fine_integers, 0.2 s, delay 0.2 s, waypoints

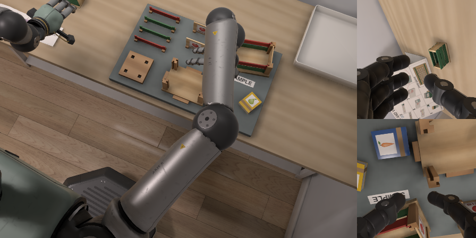R 673 -238 149, 0 2 -100, -1 100 2, 26, tips 0 -22 145, 23 102 129, 0 21 146, -23 102 129. L 580 280 237, 75 21 -63, -66 33 -68, 17, tips 0 18 145, 23 -17 146, 0 -17 146, -23 -17 146. Base. Camera 186 -361 1235, 25 14 -96, 49 -87 0
67319,-23839,14930,221,-31401,-332,2571,0,-2247,14503,2303,10245,12895,0,2094,14616,-2303,10244,12910,58035,27978,23739,-14022,17985,-4195,1689,0,1802,14509,2303,-1657,14647,0,-1658,14647,-2303,-1658,14647,0,0,0

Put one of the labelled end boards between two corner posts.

67590,-24169,14612,414,-31365,-289,2596,0,-2347,14504,2303,10255,12925,0,2103,14611,-2303,10251,12929,58353,27648,23646,-14010,17999,-4131,1696,0,1769,14554,2303,-1690,14682,0,-1690,14682,-2303,-1690,14682,4179,-2577,-1784
